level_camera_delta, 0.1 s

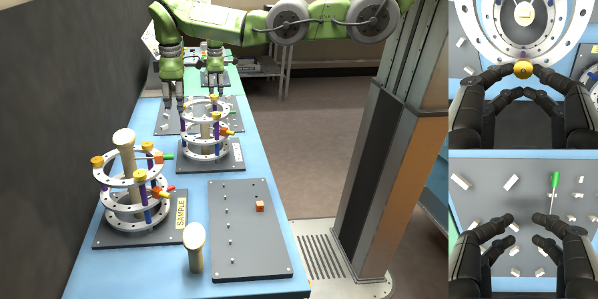R -37 490 1190, 0 100 0, 11 0 -99, 24, tips 18 -20 147, 18 20 146, -18 21 146, -18 -20 146. L -148 393 849, -1 100 0, 7 0 -100, 21, tips 18 18 147, 18 -19 147, -18 -5 143, -18 7 143. Base. Camera 564, 0 54 84, 100 0 0

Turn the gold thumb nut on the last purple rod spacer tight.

R500500500500500500501t500500500i500500500m500500500r500500500 L502501509500560500485t500486495i500519493m500505498r500494497 B500500500
